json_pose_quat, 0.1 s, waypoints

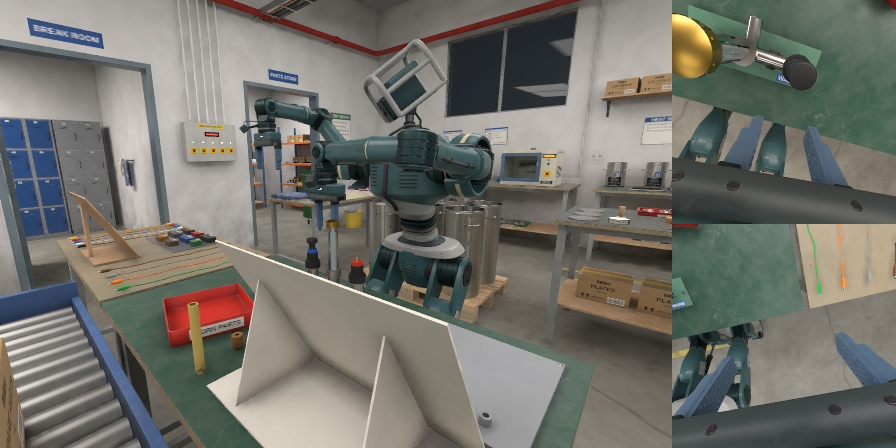R 285 -437 363, 0 0 -100, 0 -100 0, 110. L 336 -81 199, 0 -1 -100, 7 -100 1, 46. Base. Camera 984 591 395, -70 -68 -20, -70 72 -2
{"right": {"position": [0.285, -0.437, 0.363], "rotation": [0.000, -1.000, 0.000, 0.000], "gripper": 0.110}, "left": {"position": [0.336, -0.081, 0.199], "rotation": [0.003, 0.999, 0.034, 0.000], "gripper": 0.046}, "base": [0.000, 0.000, 0.000]}

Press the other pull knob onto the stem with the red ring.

{"left": {"position": [0.306, -0.052, 0.183], "rotation": [0.002, 0.999, 0.051, -0.003]}}
